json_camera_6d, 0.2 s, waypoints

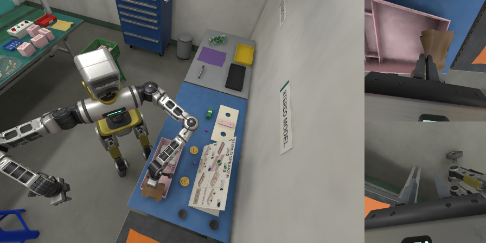R -589 375 868, -8 53 84, -44 -78 45, 40. L -161 365 995, -13 65 75, -29 70 -66, 5. Base. Camera 1932, 8 -53 -84
{"right": {"position": [-0.589, 0.375, 0.868], "rotation": [-0.892, 0.337, -0.300, -0.444, -0.778, 0.446], "gripper": 0.040}, "left": {"position": [-0.161, 0.365, 0.995], "rotation": [0.949, 0.299, -0.096, -0.286, 0.697, -0.657], "gripper": 0.005}, "base": [0.000, 0.000, 0.000]}

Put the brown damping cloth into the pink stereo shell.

{"right": {"position": [-0.589, 0.375, 0.868], "rotation": [-0.892, 0.337, -0.301, -0.444, -0.778, 0.446], "gripper": 0.040}, "left": {"position": [-0.155, 0.356, 1.026], "rotation": [0.949, 0.299, -0.097, -0.278, 0.653, -0.705], "gripper": 0.000}, "base": [0.000, 0.000, 0.000]}
